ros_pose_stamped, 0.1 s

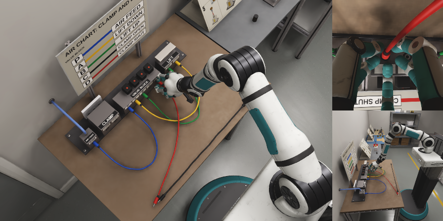R 705 -134 905, 68 7 -73, 53 64 55, 27, tips 0 -22 147, 21 -8 147, 12 17 146, -12 17 146, -20 -7 146. Base. Camera 239 367 2264, 25 -28 -93, -75 -66 0
pose: {position: {x: 0.7049, y: -0.1339, z: 0.9055}, orientation: {x: 0.380, y: 0.849, z: 0.184, w: 0.318}}
gripper: {position: 0.0269}
thumb: {thumb_x: 0.0000, thumb_y: -0.0219, thumb_z: 0.1468}
index: {index_x: 0.0212, index_y: -0.0075, index_z: 0.1466}
middle: {middle_x: 0.0125, middle_y: 0.0172, middle_z: 0.1464}
ring: {ring_x: -0.0123, ring_y: 0.0172, ring_z: 0.1465}
little: {little_x: -0.0200, little_y: -0.0067, little_z: 0.1463}
base: {forward: 0.0000, left: 0.0000, turn_left: 0.000}

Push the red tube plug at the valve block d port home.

pose: {position: {x: 0.7043, y: -0.1349, z: 0.9036}, orientation: {x: 0.380, y: 0.848, z: 0.184, w: 0.319}}
gripper: {position: 0.0236}
thumb: {thumb_x: 0.0000, thumb_y: -0.0200, thumb_z: 0.1465}
index: {index_x: 0.0194, index_y: -0.0070, index_z: 0.1465}
middle: {middle_x: 0.0115, middle_y: 0.0161, middle_z: 0.1461}
ring: {ring_x: -0.0114, ring_y: 0.0162, ring_z: 0.1463}
little: {little_x: -0.0188, little_y: -0.0060, little_z: 0.1461}
